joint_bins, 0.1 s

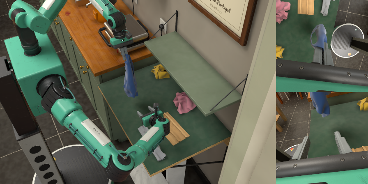R joints 46 69 -72 101 147 -53 -99, 490 -249 192, -1 93 -37, 100 1 -1, 60. L joints 124 19 -113 108 123 -54 -15, 492 -43 420, 0 -31 -95, -100 0 0, 2. Torso joints 756. Base. Camera 25 -1251 1504, 28 63 -72, 89 -45 -5

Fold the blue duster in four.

128 128 128 128 128 128 128 139 128 128 128 128 128 128 128 0 128 128 128 128
